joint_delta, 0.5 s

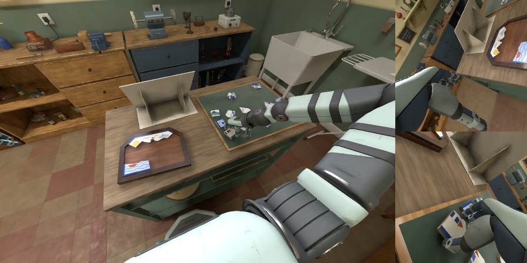R joints 161 57 -10 124 12 3 -69, 432 -330 33, 0 0 -100, 93 38 0, 32, tips 13 9 104, 12 68 106, 5 38 53, -8 35 47. L joints 169 71 47 100 80 -29 -88, 424 376 274, 1 0 -100, -87 50 -1, 81, tips 13 10 103, 18 -89 104, 3 -90 105, -11 -90 102. Torso joints 679. Base. Head -21 53. Camera 121 -28 565, 56 -22 -80, -37 -93 0

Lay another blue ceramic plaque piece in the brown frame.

R380388676394479351494485t500512499i501488499m500500500r500501499 B500500500 E500500
